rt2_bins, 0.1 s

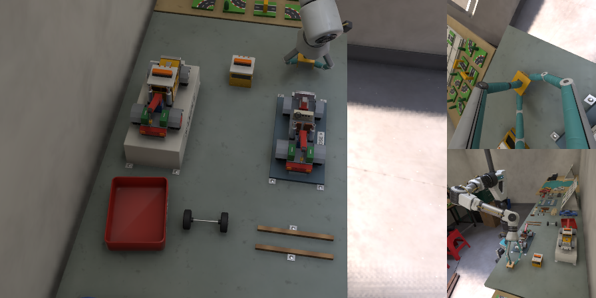R 562 -530 34, 15 -52 -84, -22 81 -54, 28, tips 0 -6 195, 27 10 199, -25 8 199. Camera 372 553 1016, 22 -58 -79, -92 -39 3

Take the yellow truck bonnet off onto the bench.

0 128 128 128 128 128 128 235 128 127 128 133 129 129 123 129 129
